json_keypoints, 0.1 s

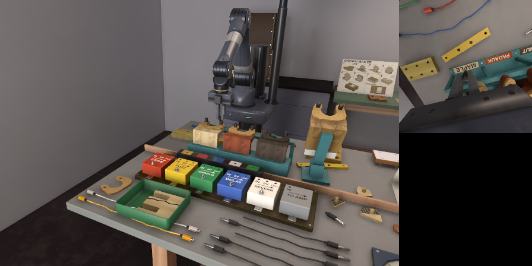R 505 50 155, -5 0 -100, -3 100 0, 14. Base. Camera 1633 533 578, -82 -43 -38, -47 88 1
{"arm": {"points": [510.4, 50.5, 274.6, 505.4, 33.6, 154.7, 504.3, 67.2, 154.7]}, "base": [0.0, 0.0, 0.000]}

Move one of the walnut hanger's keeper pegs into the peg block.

{"arm": {"points": [496.8, 3.0, 251.1, 493.7, -10.6, 131.1, 492.8, 16.8, 131.2]}, "base": [0.0, 0.1, 0.000]}
